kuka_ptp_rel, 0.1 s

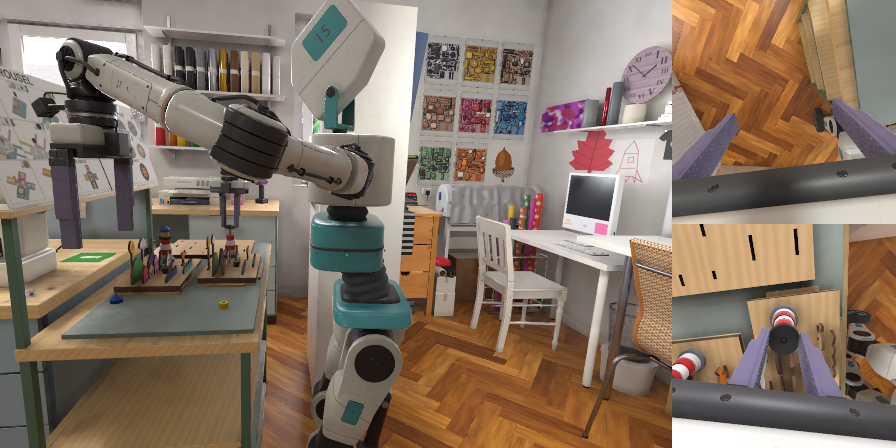R joints 88 63 -81 97 -90 97 -49, 466 -361 166, 0 0 -100, -99 12 0, 38. L joints 106 65 -83 87 96 -112 24, 455 420 288, 0 0 -100, 0 -100 0, 128. Torso joints 387. Base. Camera 79 1011 416, -1 -99 -17, -100 0 4

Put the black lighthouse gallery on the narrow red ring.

R: PTP_REL {A1 -0.52, A2 0.05, A3 -0.16, A4 0.06, A5 -0.29, A6 -0.58, A7 -0.02}
R: GRIP(0.4)
